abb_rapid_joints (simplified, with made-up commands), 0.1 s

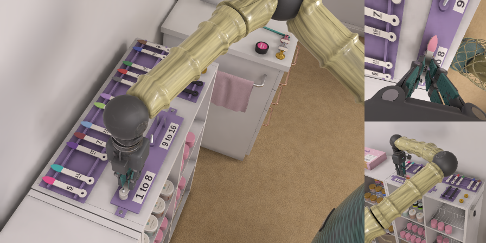R joints 108 9 80 100 107 81 -21, 615 206 50, -1 -1 -100, -95 -32 1, 13. Torso joints 558. Camera 289 515 862, 33 -51 -79, -77 -63 9
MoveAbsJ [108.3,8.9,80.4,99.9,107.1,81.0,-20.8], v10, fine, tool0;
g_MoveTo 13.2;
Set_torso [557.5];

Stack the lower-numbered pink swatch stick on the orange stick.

MoveAbsJ [108.0,8.9,80.1,100.0,106.8,80.7,-20.7], v40, fine, tool0;
g_MoveTo 0.4;
